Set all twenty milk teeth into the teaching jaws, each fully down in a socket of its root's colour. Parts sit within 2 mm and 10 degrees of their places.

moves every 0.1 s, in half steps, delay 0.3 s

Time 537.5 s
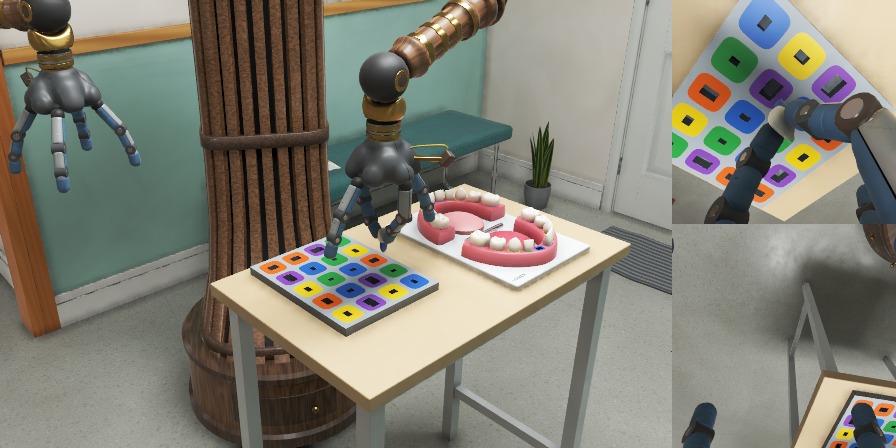C526 R378616561500600500599500514195t500390679i609500679m500609679r391500679e300553630 L528641534500600499560499420009t500514678i616500677m500486678r383500677e587538615

L599500532500506498500e544500547
L601500532502506498500e540498545
L600500530502506500500e538498548
L600498530500504500500e536496546
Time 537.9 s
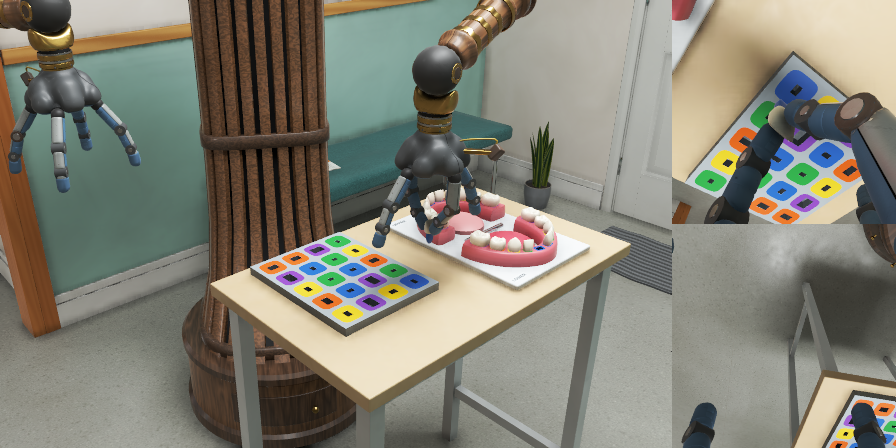C526 R378616561500600500599500514195t500390679i609500679m500609679r391500679e300553630 L550640540500600499556499417009t500514678i616500677m500486678r383500677e599536627

L600498530500504500500e534496548
L599498530500506500500e530498545
L599498530500506500500
L597500530500504498500
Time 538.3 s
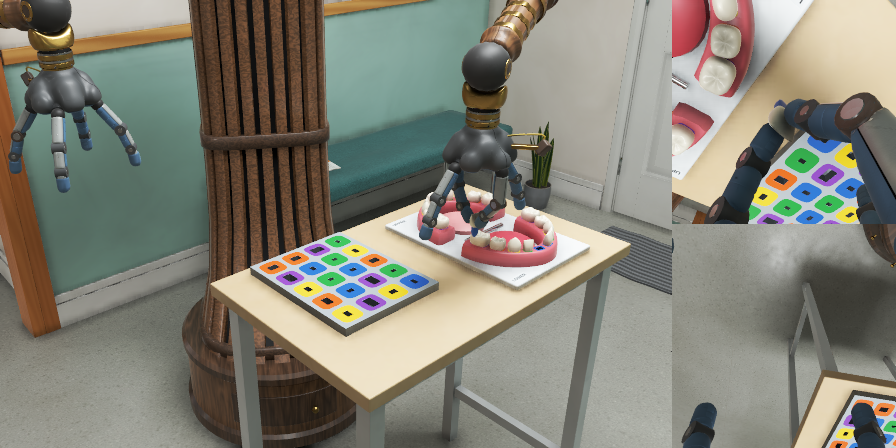C526 R378616561500600500599500514195t500390679i609500679m500609679r391500679e300553630 L572641547500600500553500415009t500514678i616500677m500486678r383500677e609535639

L588506527500504498500e519506536
L577508523500506500500e513504527
L555510517
L534512512500502498500
